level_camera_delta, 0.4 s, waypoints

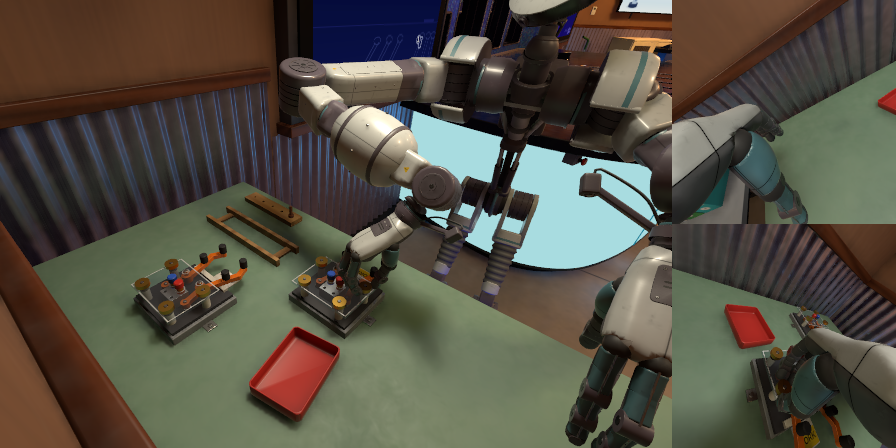R 87 517 532, -4 100 0, -99 -4 -17, 22, tips 16 36 153, 34 78 154, 7 79 154. L 311 359 222, -1 100 0, 55 1 84, 119, tips 21 14 152, 30 -130 154, 6 -130 154. Base. Camera 600, 2 56 83, 100 -4 0

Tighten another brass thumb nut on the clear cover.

R500486498500500500521t506488500i500512501m501513500 L500500500500500499500i500500500m500500500 B500500500
